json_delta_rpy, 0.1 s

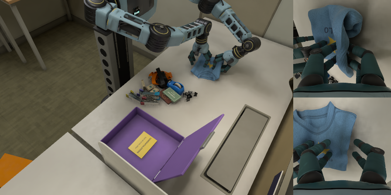R 409 153 782, 12 3 -99, -96 -24 -12, 54, tips 18 -35 131, 19 35 131, -19 35 131, -19 -35 131. L 500 183 776, -53 -14 -84, 81 20 -55, 5, tips 19 10 128, 19 -11 130, -19 -10 130, -19 9 129. Base. Camera 750 -746 1563, -40 50 -77, 78 63 0

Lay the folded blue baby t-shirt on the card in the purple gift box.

{"right": {"position": {"x": 0.3, "y": 0.1, "z": -3.0}, "rotation": {"roll": -0.1, "pitch": 0.4, "yaw": 0.0}}, "left": {"grip": 0.00}}
